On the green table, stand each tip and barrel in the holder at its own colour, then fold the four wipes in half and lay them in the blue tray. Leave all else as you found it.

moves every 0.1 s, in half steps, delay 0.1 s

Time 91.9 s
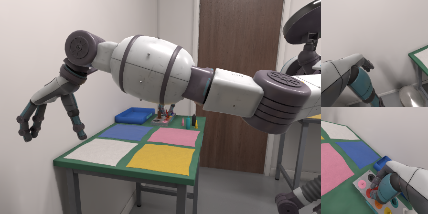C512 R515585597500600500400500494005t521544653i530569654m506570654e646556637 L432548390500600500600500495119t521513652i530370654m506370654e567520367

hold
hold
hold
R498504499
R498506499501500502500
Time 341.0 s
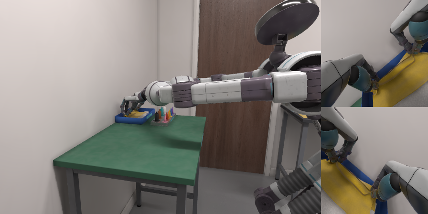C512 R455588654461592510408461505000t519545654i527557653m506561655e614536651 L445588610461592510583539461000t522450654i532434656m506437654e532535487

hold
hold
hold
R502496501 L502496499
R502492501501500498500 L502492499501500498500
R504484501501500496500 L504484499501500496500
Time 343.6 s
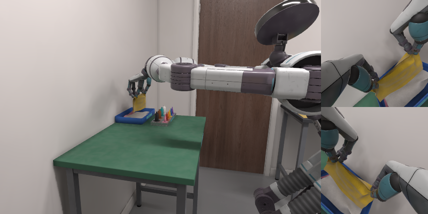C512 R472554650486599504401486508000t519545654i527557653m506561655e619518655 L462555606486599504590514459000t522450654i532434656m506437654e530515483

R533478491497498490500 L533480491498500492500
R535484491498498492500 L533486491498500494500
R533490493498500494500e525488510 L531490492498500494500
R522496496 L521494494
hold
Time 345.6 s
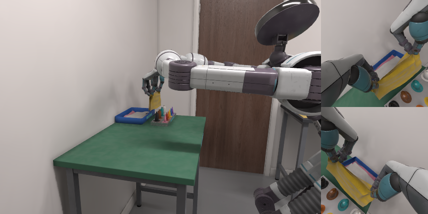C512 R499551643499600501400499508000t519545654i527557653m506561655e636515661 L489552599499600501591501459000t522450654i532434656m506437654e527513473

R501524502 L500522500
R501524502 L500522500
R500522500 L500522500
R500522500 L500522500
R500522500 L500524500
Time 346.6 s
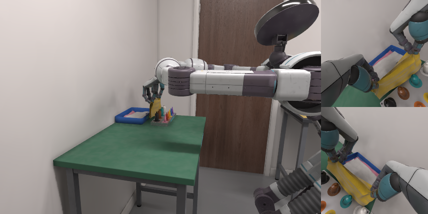C512 R499563643500600501400500508000t519545654i527557653m506561655e638518662 L489564599500600500591500459000t522450654i532434656m506437654e526519473

R501516502 L500516500
R500512500 L500512500
R500506500 L499506498
L499502498
hold
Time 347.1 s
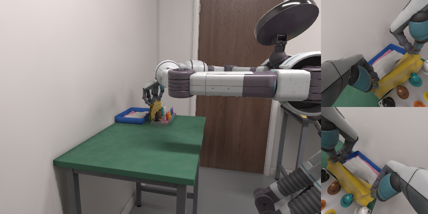C512 R499567644500600501400500508000t519545654i527557653m506561655e638520662 L489567599500600500591500459000t522450654i532434656m506437654e526521473

hold
hold
hold
hold
hold
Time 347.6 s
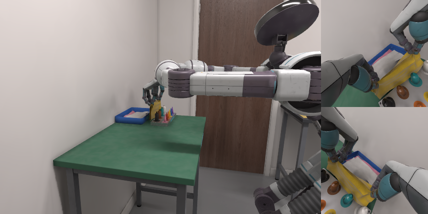C512 R499566644500600501400500508000t519545654i527557653m506561655e638520662 L489567599500600500591500459000t522450654i532434656m506437654e526521473

hold
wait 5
R496502501 L496502501
R492506502 L492506502
R488510503 L488510503
R486512504 L486512504
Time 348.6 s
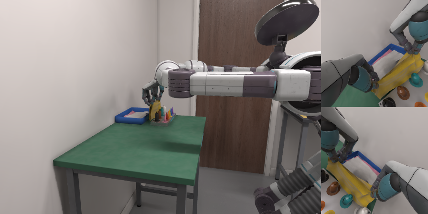C512 R498567644500600501400500508000t519545654i527557653m506561655e637520661 L488567599500600500591500459000t522450654i532434656m506437654e527521473

R485512506498500501500 L485512504
R483512507e491498496 L483512505
R483514505 L483512505
R483512505501500502500 L483512505502502501500
R483516505 L482514503
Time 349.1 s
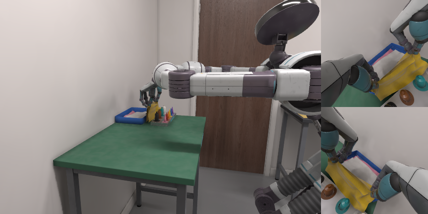C512 R494570645500600500400500508000t519545654i527557653m506561655e633520660 L484571601500600500591500459000t522450654i532434656m506437654e527522475

R481512505501500504500 L480512503501500502500e502514501
R483512505 L483512505501500504500
R483512505 L483514505
R483510505501500504500 L481510505501500504500
R483510505 L482512503
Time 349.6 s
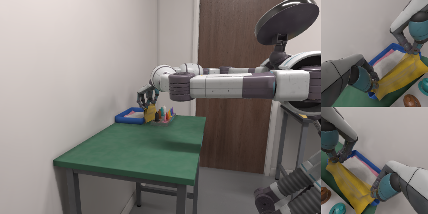C512 R489574646498600500400498508000t519545654i527557653m506561655e630522659 L479574602498600501591502458000t522450654i532434656m506437654e528525476

R483512505 L483512505
R483514505503500503500 L483512505501500504500
R483514505 L483512505
R483512505501500504500 L483512505501500504500
R481510505 L483512505
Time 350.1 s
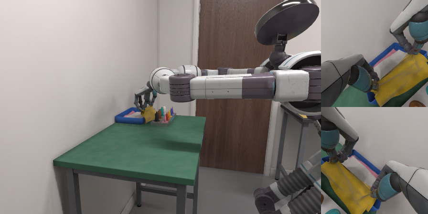C512 R484577647496600501400496507000t519545654i527557653m506561655e627524658 L474577603496600501591504458000t522450654i532434656m506437654e528526478

R483512505501500504500 L484514502501500504500
R483514505501500504500 L482514503
R483514505501500504500 L483512505501500504500
R483512505501500504500e488502495 L483512505
R483512505e488496495 L482512503501500504500
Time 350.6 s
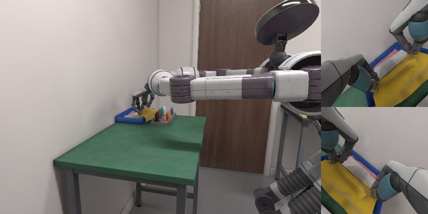C512 R479581649492600501401492507000t519545654i527557653m506561655e623526656 L469581605493600502591507458000t522450654i532434656m506437654e529528480

R483510505501500504500e488502495 L483510505501500504500
R483512505502500506500 L483512505502500506500
R483510505502500506500 L481508505502500506500
R483510505502500506500 L483510505502500506500
R481510505502500506500 L480508503502500506500
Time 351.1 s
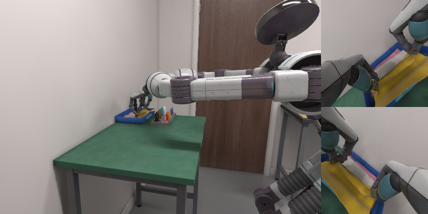C512 R474583650489599502401488507000t519545654i527557653m506561655e620527655 L464584606489599503590511458000t522450654i532434656m506437654e530529482

R481510505502502506500 L480510503502500506500
R481510505502502506500 L481510505502500506500
R481508505504500505500 L483510505
R483508505504500505500 L483508505502500506500
R483506505502500506500 L483508505
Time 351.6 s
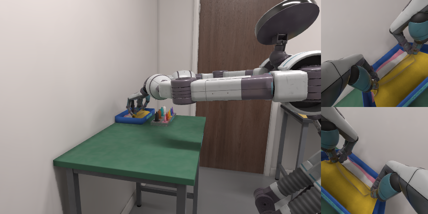C512 R468586651484599504402484507000t519545654i527557653m506561655e617529653 L458586607485599504590516458000t522450654i532434656m506437654e531531485

R483504505502500506500 L483506505502500506500
R483504505502500506500 L483504505502500508500
R485504504502500508500 L484502502502500508500
R485504504502500508500 L485502504502500508500
R485504504502500506500 L485502504502500508500
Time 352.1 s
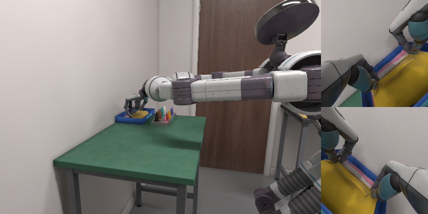C512 R464587652479598505403479507000t519545654i527557653m506561655e615531652 L454588608480598505589521459000t522450654i532434656m506437654e532532487

R485504504502500506500 L484504502502500506500
R483502505502500506500e493498496 L482502503502500506500
R483502505502500506500 L483502505502500506500
R485502506502502508500 L485502504502500508500
R487504506502502508500 L485502504502500508500
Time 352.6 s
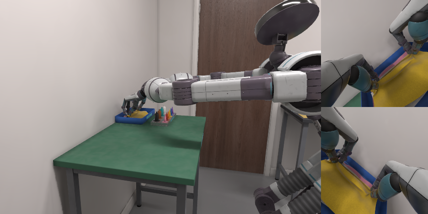C512 R459588653474596506404474506000t519545654i527557653m506561655e613532651 L449588610474596507587526459000t522450654i532434656m506437654e533533489

R486502504502500506500 L488502503
R488500503 L490500503501500504500
L494500500
R498500501501500502500
hold
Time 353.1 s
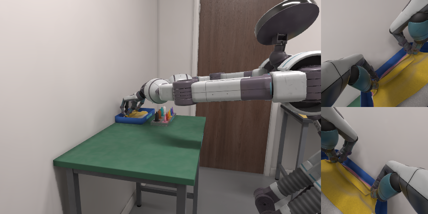C512 R456588654470595507405470506000t519545654i527557653m506561655e611533650 L446589611470595508586530459000t522450654i532434656m506437654e533533490

hold
Ri501506502m500506500
hold
Ri501506502m500506500
Ri502506502m500506500
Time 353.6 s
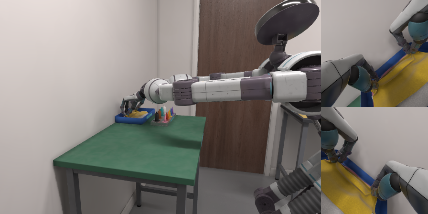C512 R456588654469595507405469506000t519552653i528564655m506569656e611534650 L446589610470595508586531459000t522450654i532434656m506437654e533533490

Ri501506502m500506500 L500500500
Ri501506501m500506499
Ri500506501m500506499
Ri500506501m500506499
Ri500506501m500506499
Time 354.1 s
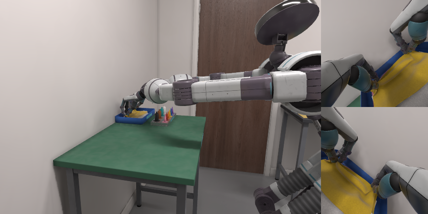C512 R456588655469595507405469506000t520563649i529575658m506579656e611534650 L446589610470595508586530459000t522450654i532434656m506437654e533533490

Ri500506501
Ri500506501
Ri500506501
Ri500506500
Ri500506500
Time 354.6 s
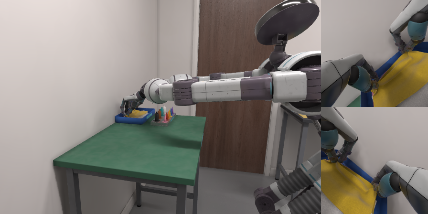C512 R456588654469595507405469506000t522571645i530585659m505584655e611534650 L446589610470595508586530459000t522450654i532434656m506437654e533533490

Ri500506500
R499500498i500506500
Ri500506500
Ri500506500
Ri500505500
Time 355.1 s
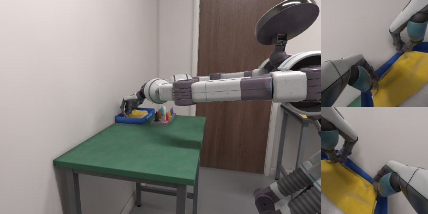C512 R456588654469595507405469506000t524574644i530595659m505584655e611534650 L446589610470595508586530459000t522450654i532434656m506437654e533533490

hold
Li498494501m501494500
Ri500501500
Li498494501m500494500
Li498494500m500494499
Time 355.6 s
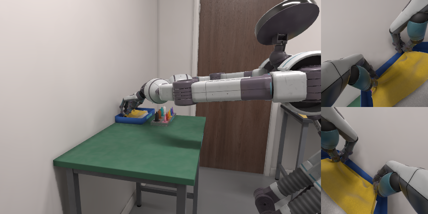C512 R456588654469595507405469506000t524574644i530598659m505584655e611534650 L446589610470595508586530459000t522443652i531425658m506430655e533533490

Li499494500m500494499
Ri500501500 Li499494500m500494499
Li500494500m500494500
Li500494500
Li500495500m500498500
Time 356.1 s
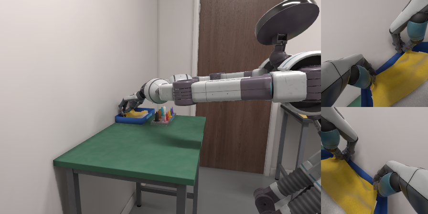C512 R456588654469595507405469506000t524574644i530599659m505584655e611534650 L446589610470595508586531459000t524425645i530410658m506417655e533533490

Li500497499
hold
Li500501499
Li500504499
Li500505499
Rt497481508i500517498m500498500 Li500505499
R502496499t497478510i500522496m500495500 L500498500i500504499
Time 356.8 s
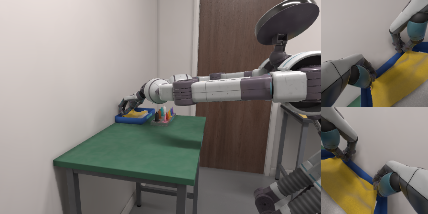C512 R456588654469595507405469506000t524574644i530600659m505584655e611534650 L446589610470595508586531459000t524423643i530410657m506416655e533533490

R502492499499500498500i500519496m500494500 L502494499i500504499
R502486499499500496500i500508497m500494500 L504490499i500504499
R503484497501500496500i500502499m500494500 L503490497499498498500i500504499
R505484496501500496500t500499500i500499499m500494500 L501490498i500504499
R508486498498500494500m500494500 L502490499
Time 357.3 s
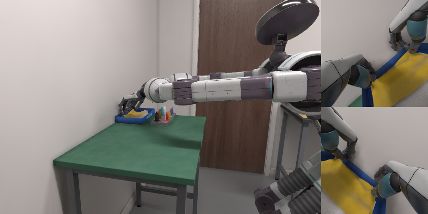C512 R457586654471596507405471506026t521552654i530620655m506576655e611532650 L447587610470595508587530460000t524423644i530412656m506416655e533532489

R510492497498500492500i500497500m500494500 L504490499499500498500
R512498497497500490500i500496500m500494500 L504490499
R513502494497500490500m500494500 L504490499
R514504496497500490500i500497500 L504490499
R512508497497500490500i500497500 L504490499499500498500
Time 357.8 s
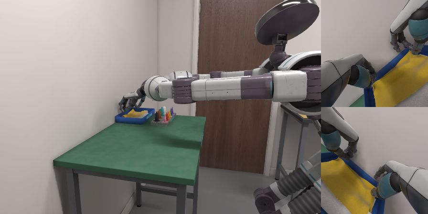C512 R460584653478597506403478507019t521552653i530615655m505567655e611530650 L448584610471596507587529460000t524423644i530413656m506416655e533531489

R510510497498500492500i500496500 L504490499
R505512496 L503490497499500498500
R504514499i500496500 L503490497
R502514499i500496500 L503488497499500498500
R500514500i500496500 L505488496
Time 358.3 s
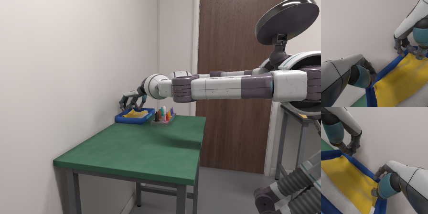C512 R462587652483598504402483507016t521552653i530611655m505565655e611531650 L448582609473596507587528460000t524423644i530413656m506416655e532529488

R500514500i500496500 L505488496499500498500
R500512500i500496500e500496500 L505492496499500496500
R500510500i500496500 L505492495499500496500
R498508501i500496500 L507490494499500496500
R500508500i500496500 L507490494499500496500
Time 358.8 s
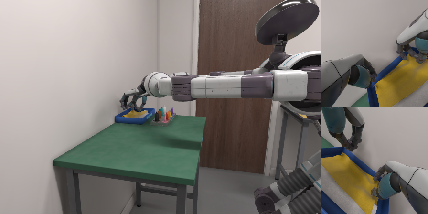C512 R462590652483598504402483507012t521552653i530604655m505565655e611531650 L450579608475597507588526460000t524423644i530413656m506416655e531527486

R500506500i500495500 L507490496499500496500
R500506500i500495500 L507490494499500496500
R498508501i500495500 L507490494499500496500
R496506501i500495500 L505490495499500496500e499502496
R496504501i500494500 L505490496499500496500
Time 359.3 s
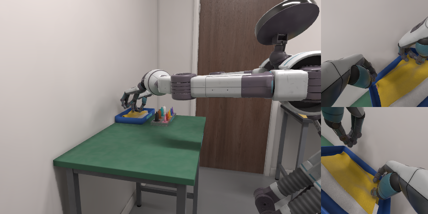C512 R462592652483598504402483507009t521552653i530597655m505565655e611532650 L452576607478597506589523460000t524423644i530413656m506416655e530526484

R494500502t500504500i500494500m500496500 L507492496499500496500
R494500502i500494500 L507490496499500496500
R494500502i500494500 L507490494
R494500502i500494500 L506490492499500498500
R492500502i500494500 L505492495499500496500
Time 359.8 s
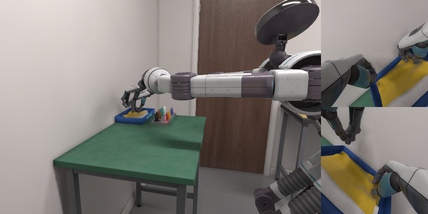C512 R461592653483598504402483507001t521553654i530588655m505563656e609532649 L454573605481598505589519460000t524423644i530413656m506416655e530525483

R492500502i500494500 L503492497
Ri500494500 L504496499
Ri500494500 L501498498
Ri500494500
Ri500493499
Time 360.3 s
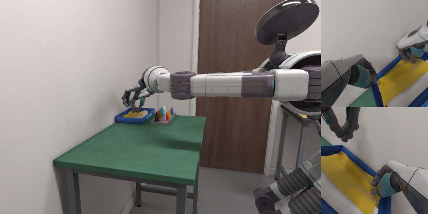C512 R459593653483598504402483507000t521553654i529579655m505562656e608533648 L455572604483598505590518459000t524423644i530413656m506416655e529524482

Ri500493499
Ri500494500
Ri500496500
Ri500495500
Ri500494500
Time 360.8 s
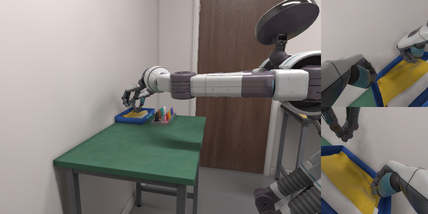C512 R459593653483598504402483507000t521553654i530570655m505562656e608533648 L455572604483598505590518459000t524423644i530413656m506416655e529524482

Ri500494500
Ri500492499
Rt501509497i500493497m501496498
Rt502519493i500488494m501493496
Rt503528489i499484493m501491495
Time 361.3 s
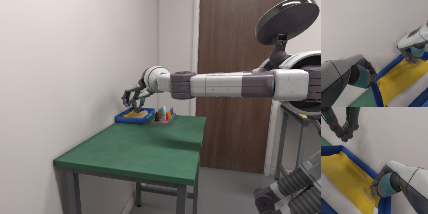C512 R459592653483598504402483507000t521551655i530564655m506561655e608533648 L455572604483598505590518459000t524423644i530413656m506416655e529524482

Rt503528489i499484492
hold
hold
Ri498484493
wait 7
R500502500
R500504500501500502500
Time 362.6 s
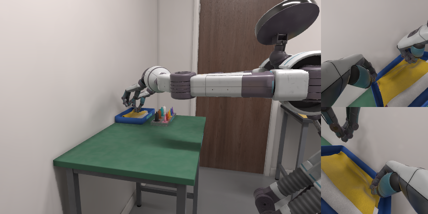C512 R459592653483598504402483507000t521555654i531565655m506560655e608533648 L455572604483598505590518459000t524423644i530413656m506416655e529524482

R500504500
R498504501501500502500
R496502501501500504500
R494502502501500504500
R494500502501500504500
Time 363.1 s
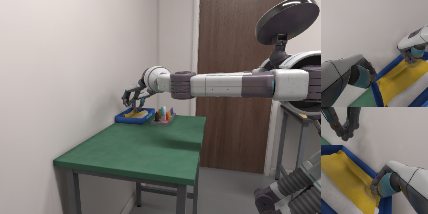C512 R459593653481598505402480507000t521555654i531565655m506560655e608533648 L455572604483598505590518459000t524423644i530413656m506416655e529524482

R494500502501500504500
R494500502501500504500
R494500502501500504500
R494500502
R494502502501500504500
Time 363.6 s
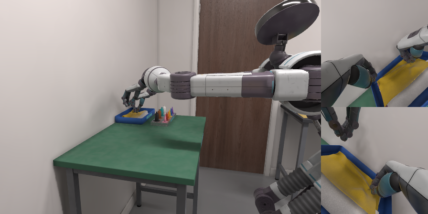C512 R457593654478597506403477507000t521555653i531565655m506560655e608534648 L455572604483598505590518459000t524423644i530413656m506416655e529524482

R494500502
R497500503501500504500
R496500501
hold
hold
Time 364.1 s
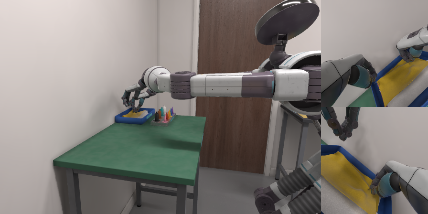C512 R456593654475597506403475506000t521555653i531565655m506560655e608535648 L455572604483598505590518459000t524423644i530413656m506416655e529524482

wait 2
R502498499 L500498500t499507503i500510499m500507500
R502494499t503519492i498488495m501496497 L502498499499500498500t499530509
R500490500t502503497i499499498m500505499 L502496499t499529508
R500490500t501488500i499510501m500510501 Li499505499
R500492500t501489499i500508499m500514500 L501496502t498516502
R500492500t500486501i500510500 L502496501
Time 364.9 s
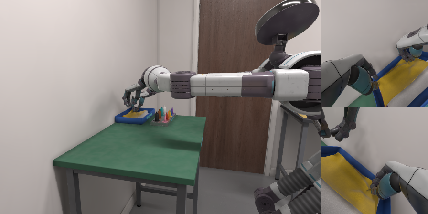C512 R456591654475597507403475506000t521553652i531568655m506565654e608534648 L455571604483599504590517459008t523451652i530422655m506423655e529524482

R500490500i499505500m500507500 L502496499t499507501
R502488499i499503500 L501498498499500498500
R502486499 L502496499
R504484499
R506482498 L502496499
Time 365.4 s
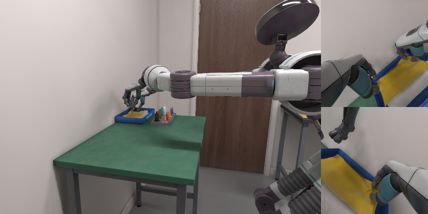C512 R456589654475597507403475506017t521540653i530577655m506576655e609533648 L456570604484599504590516459018t521461653i530423655m506423655e529523482

R506480500
R506478500499500498500 L502496499499500498500
R508478498e504484505 L502496499
R507480496e508482506
R510478497499500498500 L502498499
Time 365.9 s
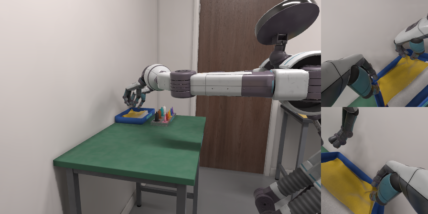C512 R458583653476597506403475507017t521539653i530577654m506577655e611530650 L456569604485599504590515459018t521461653i530423655m506423655e529523482

R512474497499500496500 L502496499
R514474496498500494500 L502496499
R516472498498500494500 L500496500499500498500
R518472497498500494500 L500496500
R520472497498500494500 L502496499
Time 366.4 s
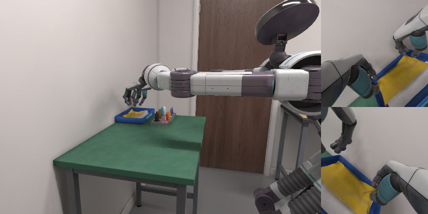C512 R461577653479598506403478507017t521539653i530577654m506577655e613527651 L457569604486599504590515459018t521461653i530423655m506423655e529522482

R517472495498500492500 L504496499
R517472495 L502496499
R515474496498500494500 L500496500
R514480498498500494500 L500498500499500498500
R512484499 L502496501
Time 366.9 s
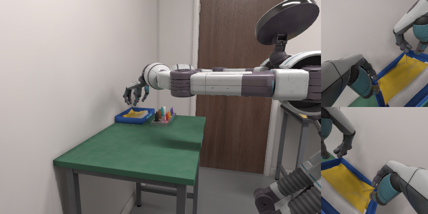C512 R467569652484599505402484507017t521539653i530577654m506577655e615523653 L457567603486599504590514459018t521461653i530423655m506423655e529522482

R508490500499500496500
R506492498 L502496499
R501494498
hold
hold
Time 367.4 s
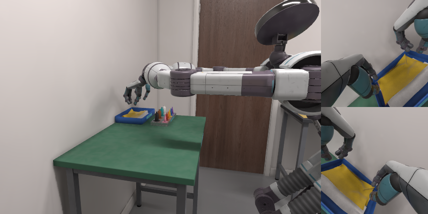C512 R469566651486599504401486508017t521539653i530577654m506577655e616522653 L458567604487599503590514459018t521461653i530423655m506423655e529521482

hold
R504498499t500499500i500501500m500502500 L503496497t500501500i500499500m500499500
R507494496t500495500i500504500m500505500 L507492494499500498500t500505500i500495500m500495500
R512486492499500498500t500492500i500508500m500508500 L511488489t500508500i500492500m500492500
R516482489t500489500i500510500m500510500e510486506 L516484483499500498500t500510500i500490500m500489500
R520478488499500496500t500489500i500511500m500511500e514482506 L519478478499500498500t500511500i500489500m500489500
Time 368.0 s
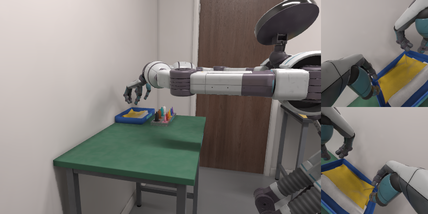C512 R470565650487599504401487508025t521535653i530581654m506581655e617521654 L459565602488599503590513459027t521465653i530418655m506419655e529520480

R525476487t500489500i500511500m500511500 L524472475499500496500t500511500i500489500m500489500
R533468483497498497500t500489500i500511500m500511500 L531468471498500494500t500512500i500489500m500489500
R536466480497498497500t500488500i500511500m500511500 L534464464498500494500t500512500i500489500m500489500
R541464476498500494500t500488500i500511500m500511500 L537462461t500512500i500489500m500489500
R544464471498500494500t501488500i500511500m500511500 L540464456499500496500t500511500i500489500m500489500
